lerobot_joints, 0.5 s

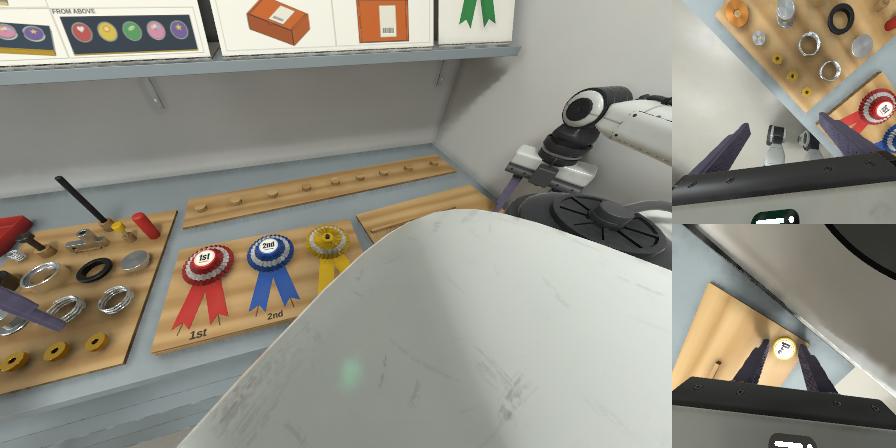R joints 89 144 -88 104 91 -91 57, 28 -649 21, 0 0 -100, -99 12 0, 54. L joints 119 34 -104 100 -66 88 -100, 441 139 132, 0 0 -100, 30 -95 0, 128. Torso joints 283. Base. Head -52 46. Camera 120 -63 414, 43 -55 -72, -78 -62 0
{"right_j1.pos": 88.5, "right_j2.pos": 144.0, "right_j3.pos": -88.0, "right_j4.pos": 103.8, "right_j5.pos": 91.4, "right_j6.pos": -90.7, "right_j7.pos": 57.0, "right_grip.pos": 42, "left_j1.pos": 118.6, "left_j2.pos": 33.9, "left_j3.pos": -104.4, "left_j4.pos": 100.0, "left_j5.pos": -66.3, "left_j6.pos": 88.2, "left_j7.pos": -99.7, "left_grip.pos": 100, "t1.pos": 283.3, "forward.pos": 0.0, "left.pos": 0.0, "turn_left.pos": 0.0, "pan.pos": -51.7, "tilt.pos": 45.9}

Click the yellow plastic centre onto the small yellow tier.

{"right_j1.pos": 88.5, "right_j2.pos": 144.0, "right_j3.pos": -88.0, "right_j4.pos": 103.8, "right_j5.pos": 91.4, "right_j6.pos": -90.7, "right_j7.pos": 57.4, "right_grip.pos": 26, "left_j1.pos": 118.6, "left_j2.pos": 33.9, "left_j3.pos": -104.4, "left_j4.pos": 100.0, "left_j5.pos": -66.3, "left_j6.pos": 88.2, "left_j7.pos": -99.7, "left_grip.pos": 100, "t1.pos": 283.3, "forward.pos": -0.1, "left.pos": -0.1, "turn_left.pos": 0.0, "pan.pos": -51.6, "tilt.pos": 45.8}
